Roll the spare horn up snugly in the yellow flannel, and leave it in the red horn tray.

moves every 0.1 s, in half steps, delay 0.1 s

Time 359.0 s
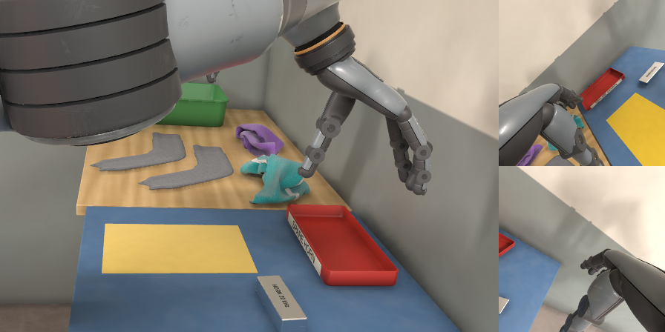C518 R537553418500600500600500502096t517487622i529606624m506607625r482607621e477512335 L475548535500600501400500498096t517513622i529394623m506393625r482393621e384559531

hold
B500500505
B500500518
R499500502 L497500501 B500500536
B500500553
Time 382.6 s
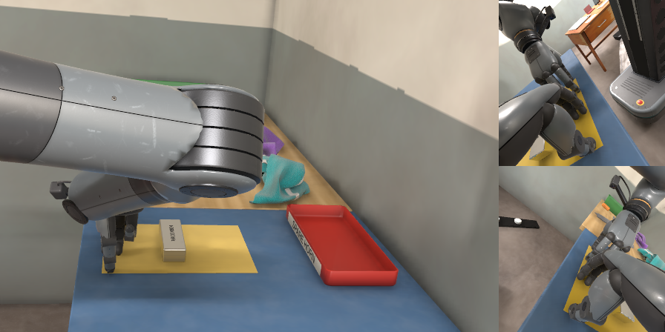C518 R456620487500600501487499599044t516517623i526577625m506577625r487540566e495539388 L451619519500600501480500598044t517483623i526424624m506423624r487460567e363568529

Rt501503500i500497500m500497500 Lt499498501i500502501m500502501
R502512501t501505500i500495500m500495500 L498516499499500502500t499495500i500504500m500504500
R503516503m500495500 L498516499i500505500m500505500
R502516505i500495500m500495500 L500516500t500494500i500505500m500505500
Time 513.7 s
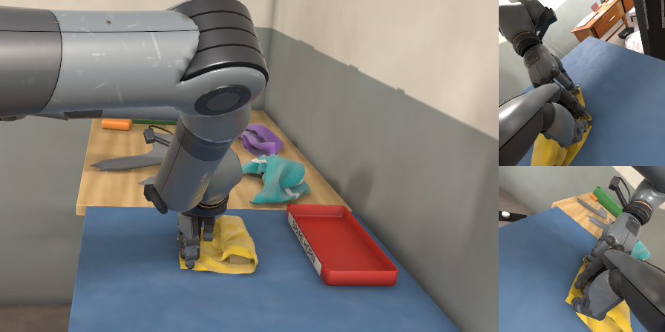C518 R488620493500600502489498599011t516528623i524557625m506554625r487540567e493521396 L484619520500600498482501598000t519452618i525440625m506446622r486458557e397565532

R504502506t501505500i500495500m500495500 L503502497i498520492
R502502505t500505500i500495500m500495500 L503502499
Rt500505500i500495499
R502502501t500505500i500496499 L501502498
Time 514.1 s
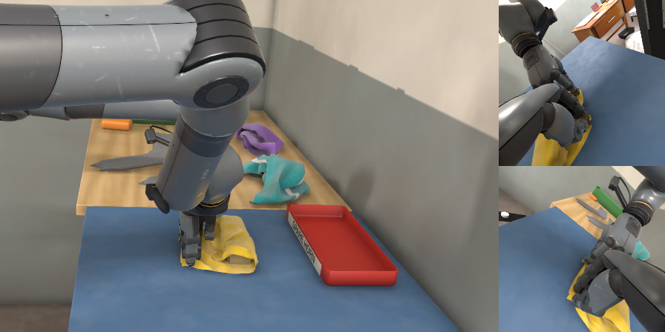C518 R489620495500600502489498599000t517533623i524551625m506548625r487540567e492520398 L485619520500600498482502598000t519452618i525440625m506446622r486458557e398565532

Rt500505500
Rt500506500
Rt500506500
Rt500507500
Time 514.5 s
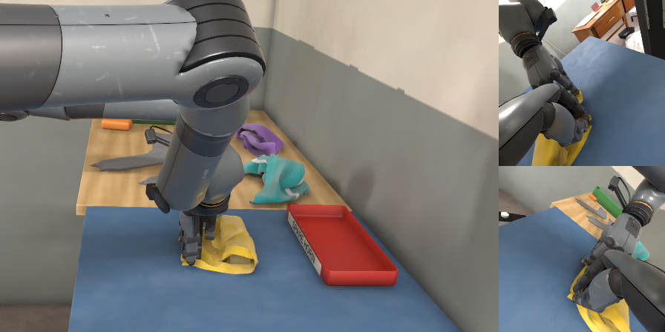C518 R489620495500600503489497599000t517536624i524549624m506548625r487540567e492520398 L485619520500600498482501598000t519452618i525440625m506446622r486458557e398565532

Rt500508499
Rt500510498i500499500m500498499
Rt502520492i499492497m500491495r500500498
Rt504531485i499485493m500485490r500500497
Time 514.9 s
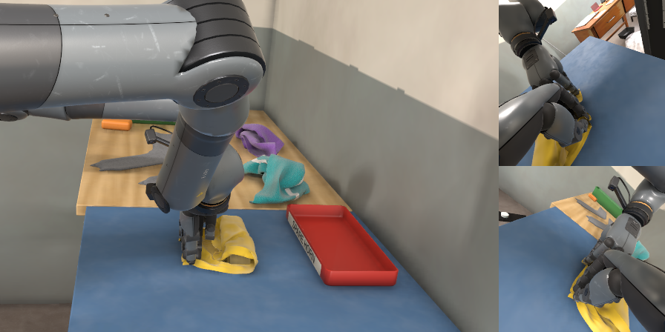C518 R489620495500600503489497599000t517541625i524550625m506548626r487540567e492520398 L485619520500600498482501598000t519452618i525440625m506446622r486458557e398565532

Rt506535481i498480491m500484489r500500497
Rr500500497
Rr500500497
Rr500500497
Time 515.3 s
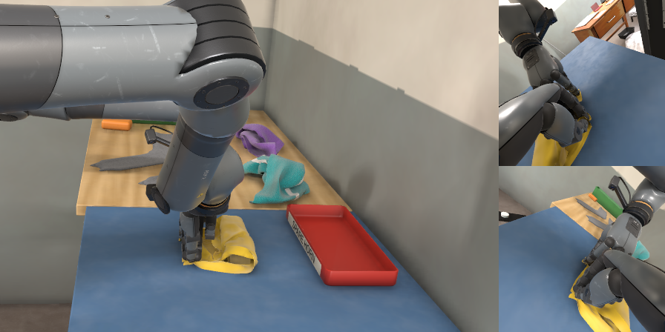C518 R489620495500600503489497599000t516544623i524551625m506545623r487540563e492520398 L485619520500600498482502598000t519452618i525440625m506446622r486458557e398565532

R506494500r500500497 L506494500
R518478503r500500497e487464516 L518478503
R528464505498500499500e487458512 L528464505
R528460505r500501498e500482496 L528462505503500499500
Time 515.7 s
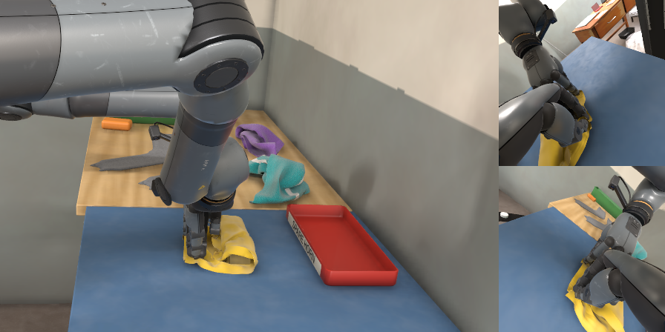C518 R492617495500600502489498599000t516544623i524551625m506545623r487540559e491517399 L487616520500600498482501598000t519452618i525440625m506446622r486458557e399565532

R520470504e508502486 L523470503
R511486500498500499500r500501499 L513484499
Rr500501499
Rt501498500i500500499m500506501
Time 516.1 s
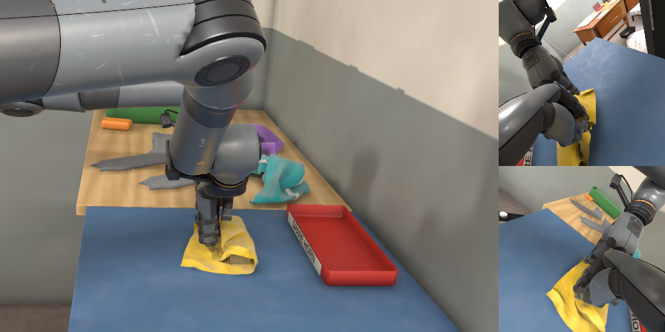C518 R495612495500600501489499599000t516544623i524551625m506545623r487542557e491514398 L492610520500600500482500598000t519452618i525440625m506446622r486458557e404562532

Rr500500503
Ri500500499r500499506
Rt503524489i499486494m500492495r500499505
Rt504530486i499483493m500488493r500500499
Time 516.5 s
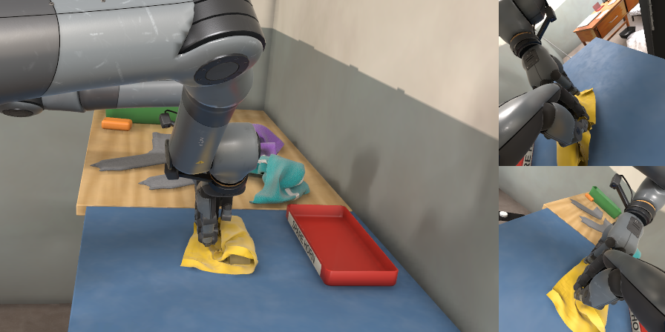C518 R495612495500600501489499599000t517543623i524553625m506549623r487541561e491514398 L491611520500600500482500598000t519452618i525440625m506446622r486458557e404562532

R494498498t503519490i499490495m500496496r500500498 L491506501496500500500
R488498493t500494499i501508500m500513501r500500502 L482514501490498498500
R485498489t500475501i502518500m500526503r500499506 L479518504486498497500
R483496489t499473502i502520501m500528503e498486499 L479518504486500497500
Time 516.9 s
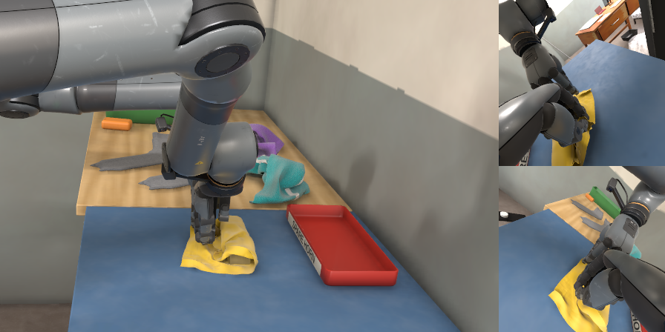C518 R494612494500600501489499599000t517544621i524557625m506554623r487541562e491513398 L489613521501600495481505598000t519452618i525440625m506446622r486458557e402563532

R484498487t499476501i502518500m500518501r500500503e504494491 L482516501486500498500
R486498488i501509500 L485516500486500498500
R486498488t500495500r500500501 L488514504486500498500
R483498489 L489514506488500497500
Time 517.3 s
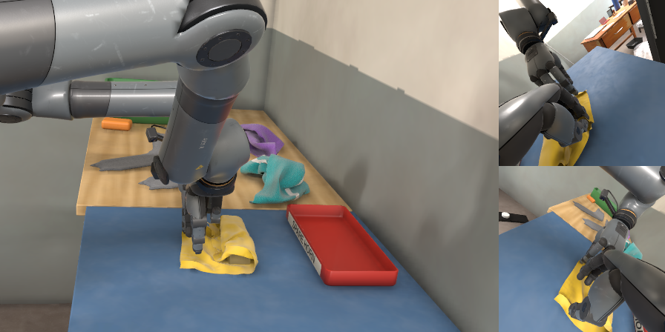C518 R490611492501600501489499599045t516517623i526578625m506578625r487541566e491510397 L485616521502599484482516597000t519452618i525440625m506446622r486458557e399566531

R488498493 L492508503492500499500
Rt501501500i500499499m500499499
L500500500
Rm500499500
hold
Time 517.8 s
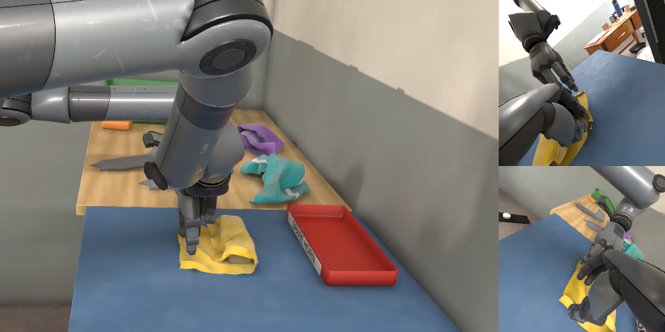C518 R488611491500600501489499599044t517516623i526577624m506577624r487540567e492511394 L484618521503598479482521596000t519452618i525440625m506446622r486458557e399567530

hold
hold
R499508508t500501500m500499500 L499500502484500496500
R500516515t500507500i500497500m500497499r500500499 L498500504470500494500
R499520519t500502500i500498500m500499500r500499500 L499500508467500495500
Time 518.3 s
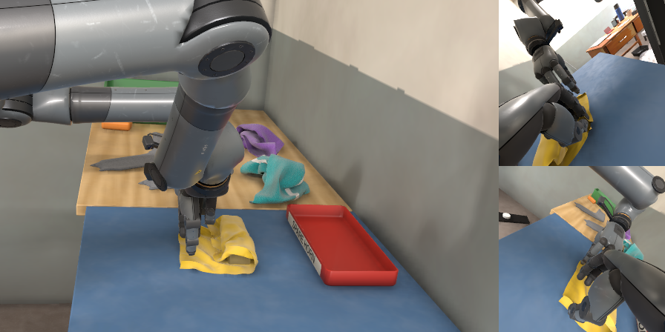C518 R488612492500600501489499599043t517517623i526577624m506576625r487540567e492512395 L484617521505596471482529594000t519452618i525440625m506446622r486458557e399567530

R499520517t500506500i500497500m500497500r500500499 L500500506474500496500
R499520513t500498500i500500501m500500501r500500501e491510522 L499500502484500498500
R500518511i500501500e493512517
R499518508i500501500m500501500
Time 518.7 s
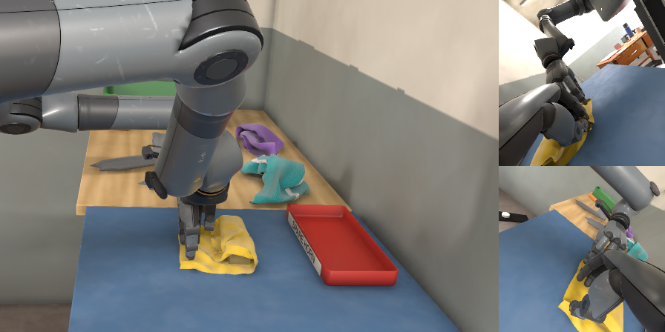C518 R488617495500600501489499599038t517521623i526575625m506574625r487540567e490515399 L484617522507589456483545588000t519452618i525440625m506446622r486458557e403569528

R500522504
R499522502
R500520500r500500499
R501516498
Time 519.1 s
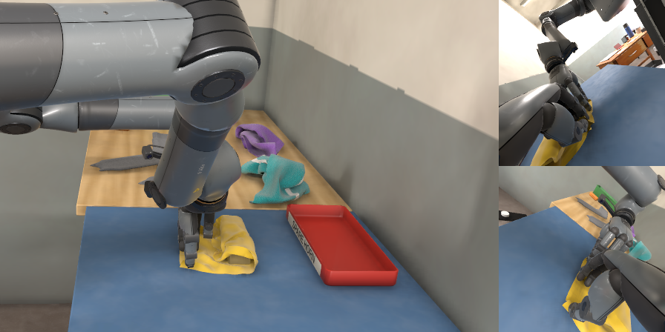C518 R488620497500600501489499599041t517518623i526575625m506575625r487540567e490519400 L484617522507590456483544588000t519452618i525440625m506446622r486458557e403569528

Rt500501501
hold
hold
hold
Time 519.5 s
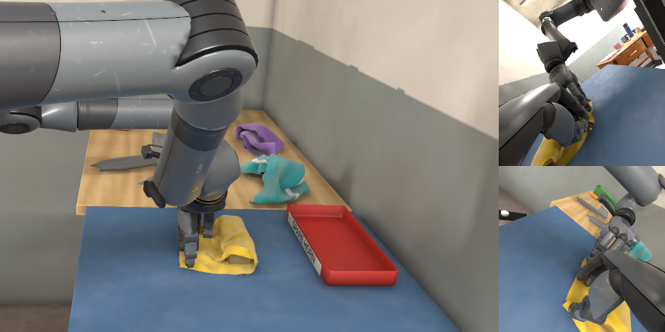C518 R488620497501600501489499599040t516518623i526575625m506575625r487540566e490519401 L484617522507590456483544588000t519452618i525440625m506446622r486458557e403569528

hold
Rt501500501 L503502503
L502502505
hold
Rt501500500
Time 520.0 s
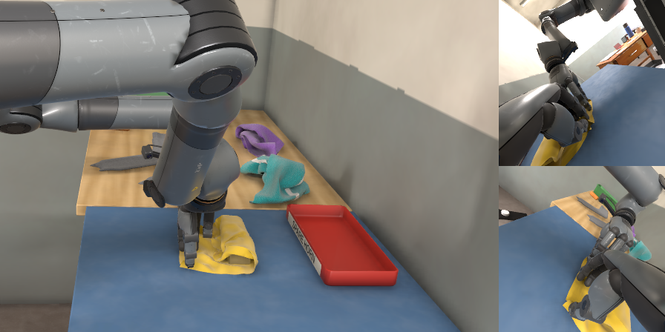C518 R488620497501600501489500599040t516519624i526575625m506575625r487540566e490519401 L484617522507590456483544588000t519452618i525440625m506446622r486458557e404569528

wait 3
Rt501505500i500495500m500495500
R502514501
R501514503t500505500i500495500m500495500
R500514504t500505500i500495500m500495500
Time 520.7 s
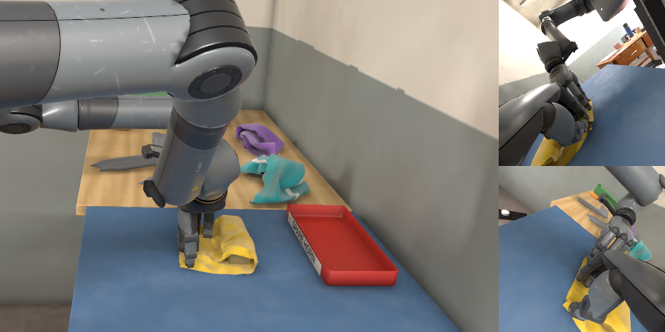C518 R488620496501600500489500599036t517519624i526572625m506571625r487540566e490518401 L484617522507590456483544588000t519452618i525440625m506446622r486458557e404569528

R501512507504500502500i500495500m500495500
R501512507t501507500i499495500m500495500
R503510508i499495500m500495500
R503508508504498502500t501509499i499495500m500495500
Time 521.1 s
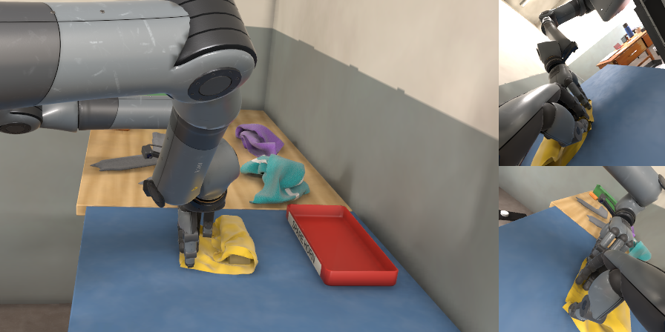C518 R488620497501600501489499599032t516517624i525566625m506565625r487540566e490519401 L484617522507590456483544588000t519452618i525440625m506446622r486458557e404569528

R503508508t501510499i499494500m500495500
R501506507504500502500i499494500m500495500
R501506507i499494500m500495500
R504504506t500506500i499494500m500494500
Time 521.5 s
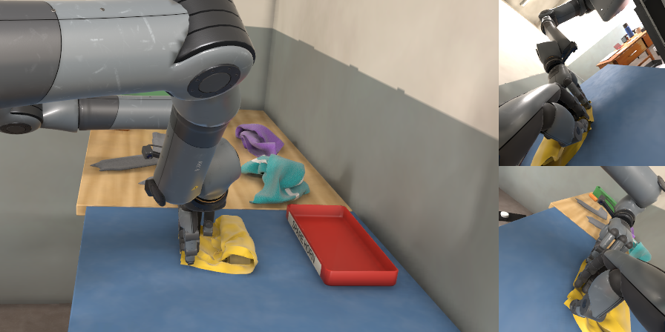C518 R488620498500600502488498599019t516524624i525559625m506559625r487540566e489519402 L484617522507590456483544588000t519452618i525440625m506446622r486458557e404569528

R504504506t500506500i499494500m500494500
R503504508t500506500i499493499m500494500e498506504
R502502505t500507500i499494499m500494500e503512497
R502502505t500507500e504514495
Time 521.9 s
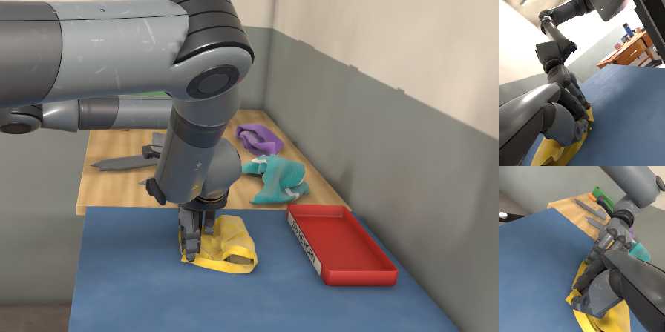C518 R488620500500600503489497599006t516529624i524552625m506552625r487540566e489519403 L484617522507590456483544588000t519452618i525440625m506446622r486458557e404569528

Rt500507499e505514493
Rt500507500e506514490
Rt501508500e507514488
Rt501509498i500496499m500496498
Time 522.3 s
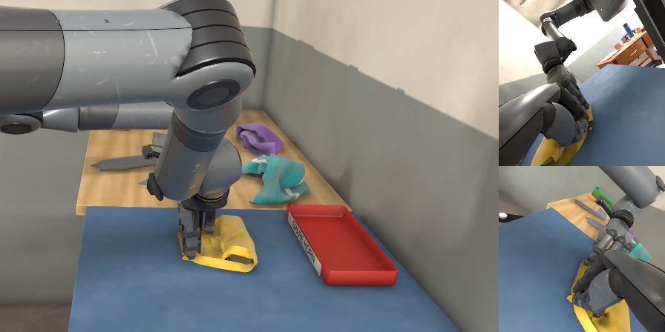C518 R488620500500600503488497599000t516534624i524548624m506548625r487540566e490522402 L484617522507590456483544588000t519452618i525440625m506446622r486458557e404569528

Rt503523491i499490496m500490494r500500498e503512497
Rt505534484i499483492m500484490r500500497
Rt506537481i498481491m500483489r500500497
Rr500500497
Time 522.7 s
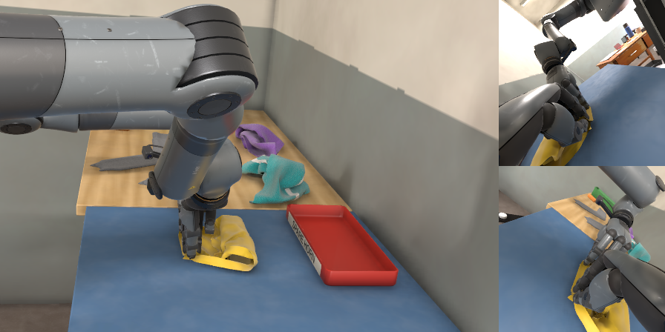C518 R488620500500600503489497599000t516537624i524548624m506547625r487540565e491523401 L484617522506590456483544588000t519452618i525440625m506446622r486458557e404569528

Rr500500497
Rt506536482r500500497
Rr500500497
R501498498 L502498501
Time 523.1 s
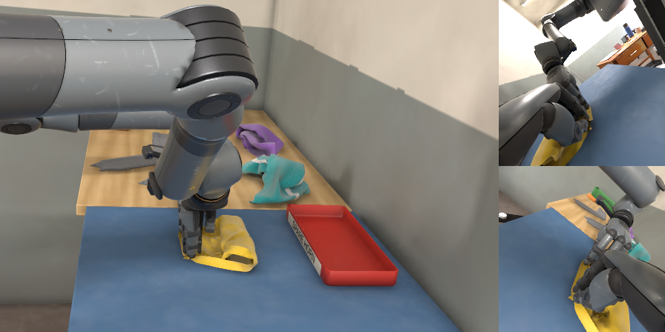C518 R488620500500600503489497599000t516537624i524548624m506547625r487540560e491523401 L484617522507590456483544588000t519452618i525440625m506446622r486458557e404569528

R507490499498500499500r500501498 L512492498508500501500
R515478500r500501498 L520484498514500502500e506484507
R518472499498500499500 L523480496516500502500e510482508
R521472496r500501499 L523478496516500502500e510484506
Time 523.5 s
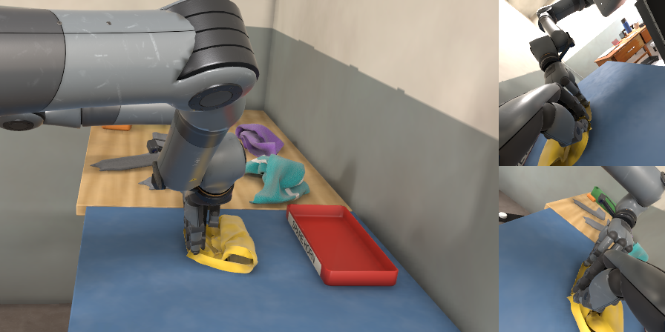C518 R490617500500600502489498599000t516537624i524548624m506547625r487541558e491521401 L487615522506592462483538591000t519452618i525440625m506446622r486458557e404568528

R519474497 L521478496514500502500
R516478498r500501499 L519478497512500503500
R510486497r500501499
L503496499
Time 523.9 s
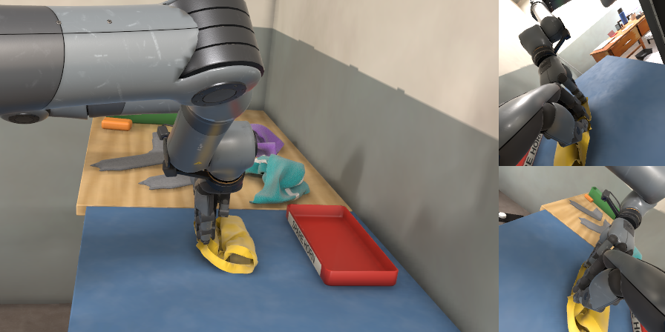C518 R494612500500600502489498599000t516538624i524548624m506547625r486542557e492519398 L492611522504596472482529594000t519452618i525440625m506446622r486458557e407565529

hold
L500500500501500498500
hold
hold
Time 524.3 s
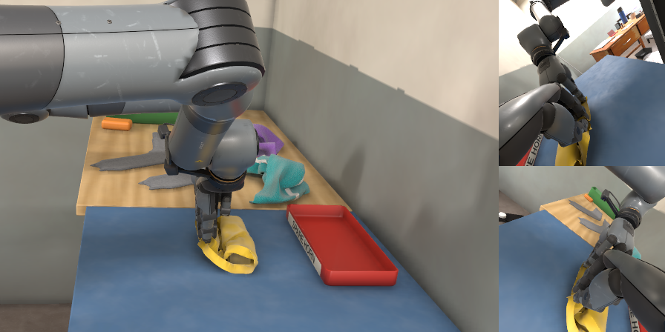C518 R494612499500600502489499599000t516538624i524548624m506547625r486543556e492519398 L492611522505596472482528594000t519452618i525440625m506446622r486458557e407564529

R500500500
hold
L498500499
hold
L498498499
hold
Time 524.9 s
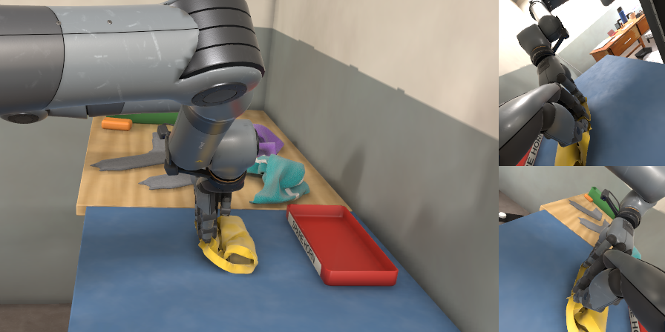C518 R495612499500600502489499599000t516538624i524548624m506547625r486543556e492519398 L491611522505596472482528594000t519452618i525440625m506446622r486458557e406565530

hold
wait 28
R517494501 L517494501
R536488502 L534490501
R545490501 L545490501
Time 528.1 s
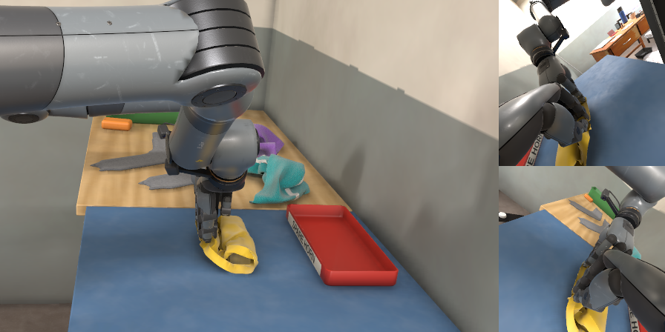C518 R496611500500600502489499599000t516538624i524548624m506547625r486543556e492520397 L492610522505596472482528594000t519452618i525440625m506446622r486458557e408564529

R544496503 L545496501
R540504503 L540504503
R533510503 L533510503
R521508502 L521508502502500501500
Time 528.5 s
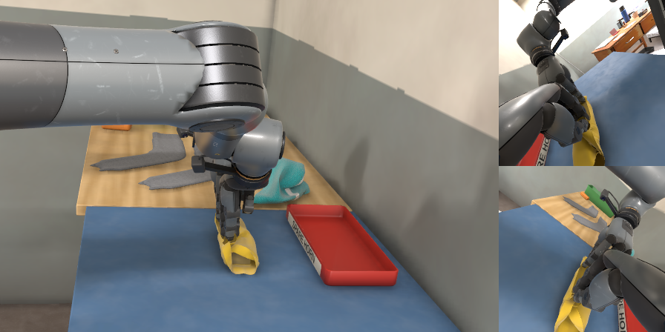C518 R505610500500600501489499599000t516538624i524548624m506547625r486543556e493526396 L502609522504596472482529594000t519452618i525440625m506447622r486458557e419562525

hold
R501500498
hold
hold
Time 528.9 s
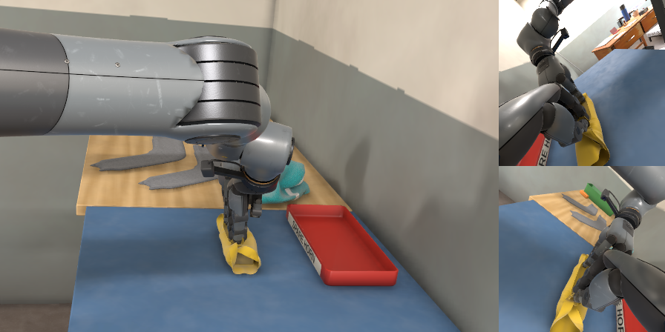C518 R508612500500600501488499599000t516538624i524548624m506547625r486543556e493529396 L505611522504596472482528594000t519452618i525440625m506447622r486458557e423560523

hold
hold
R502500501
hold
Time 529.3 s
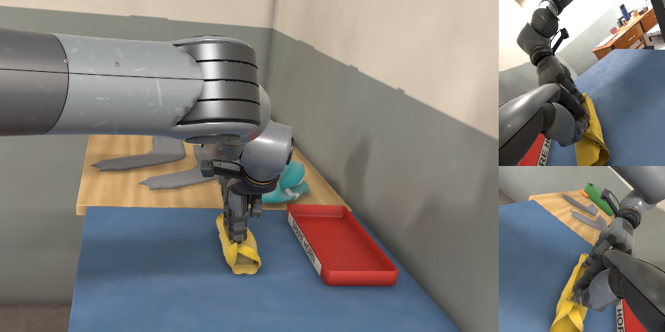C518 R508612500500600501489499599000t516538624i524548624m506547625r486543556e493529396 L504611522504596472482528594000t519452618i525440625m506447622r486458557e423560523

hold
R504498502 L504500500499500497500
R508498501 L510500502500500496500
R511500500 L513498501500500494500
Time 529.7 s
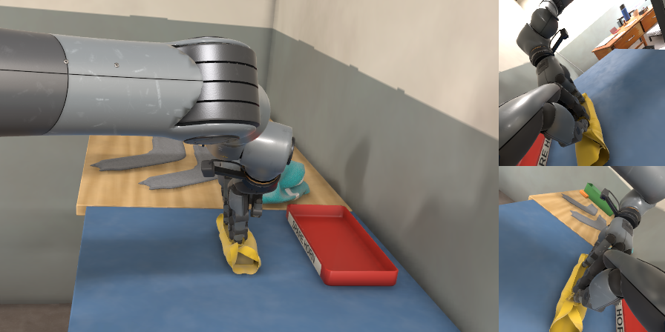C518 R508611500500600501489499599000t516538624i524548624m506547625r486543556e493529396 L505611522505596472482528594000t519452618i525440625m506447622r486458557e423560523

R513500501 L511498500502500494500
R512500503 L510500502502500494500
R510500502 L510500502500500494500
hold
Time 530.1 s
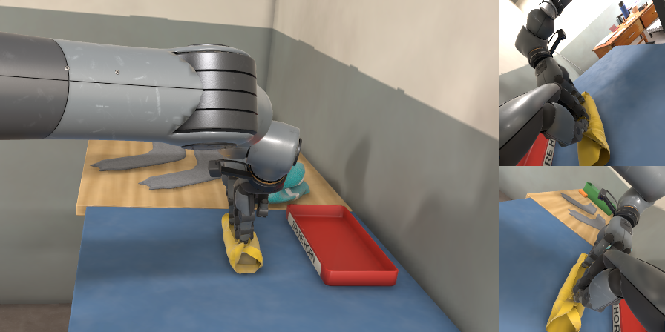C518 R511611501500600501488499599000t516538624i524548624m506547625r486543556e493531397 L507611523509596473484528595000t519452618i525440625m506447622r486458557e424560523

L502498501501500498500
hold
L500500500
hold
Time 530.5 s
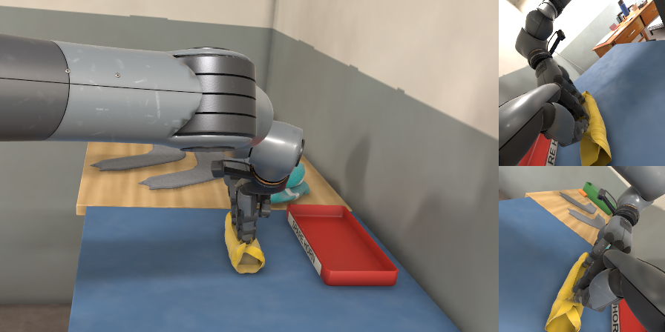C518 R512612501500600501489499599000t516538624i524548624m506547625r486543556e492531397 L508610523511596473484528595000t519452618i525440625m506447622r486458557e425560522

hold
R504500502 L504498500502500496500
R508500501 L508498501500500494500
R510500502 L510500502500500494500
R512498503 L511500500500500494500
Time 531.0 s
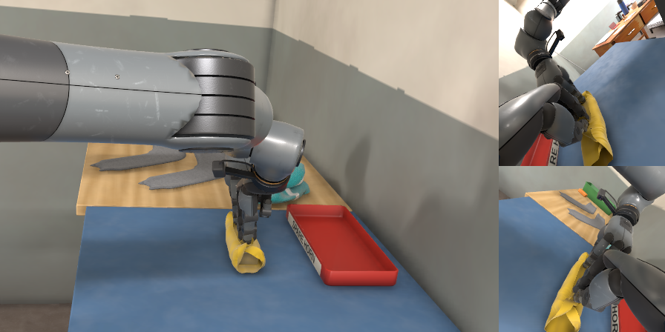C518 R512612501500600501488499599000t516538624i524548624m506547625r486543556e492532397 L509610523513596473485528595000t519452618i525440625m506447622r486458557e425560522

R513498501 L510500502500500494500
R511500500 L510500502503500493500
R510500502 L510500502503500493500
R510500502e496500509 L508500501500500494500
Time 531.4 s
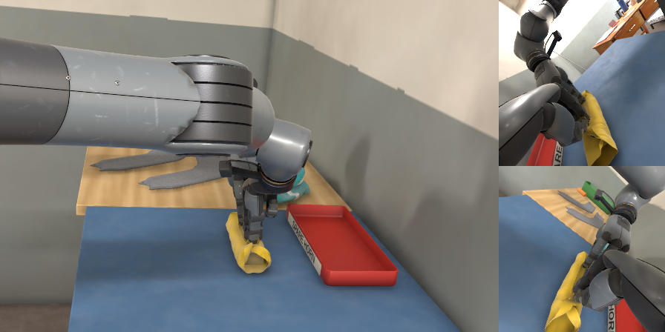C518 R515612501500600501488499599000t516538624i524548624m506547625r486543556e492534398 L512610523518595474486528595000t519452618i525440625m506447622r486458557e426560522

hold
L502498501501500498500
hold
L500500500
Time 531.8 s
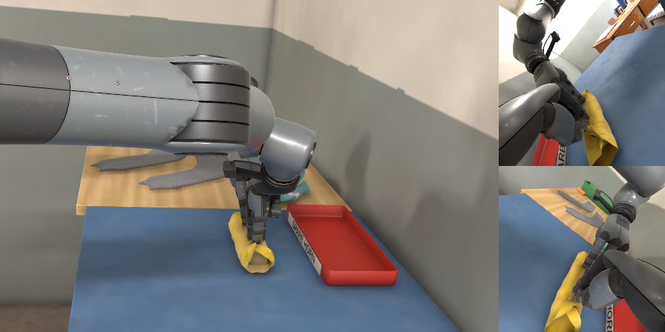C518 R516612502500600501488499599000t516538624i524548624m506547625r486543556e491534399 L513610524520595474487528595000t519452618i525440625m506447622r486458557e426560522

Rt505534483m500485490 Lt502482491m500510495
R503500499t503523489i499492496m500494494r500499503 L502500501t501492496i499513495m500504498r500500502
Rt501500498i501510501m500513500r500497506 L501500503503500499500t499512503i500498498m500490501r500502506
R503500497t500484500i502521501m500521501r500499507 L503500503506498500500t498526505i501488499m500481502r500502508
